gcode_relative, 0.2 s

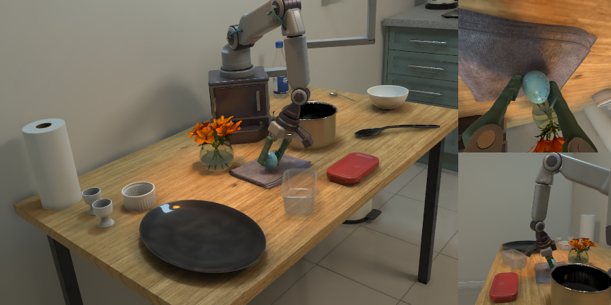R 335 63 37, -7 -44 -90, 59 -74 31, 42. Camera 1663 -66 657, -91 1 -40, 4 100 -8

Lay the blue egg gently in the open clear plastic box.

G91 G1 X9.2 Y2.2 Z24.5 A1.1 B0.4 C4.4 S40.0
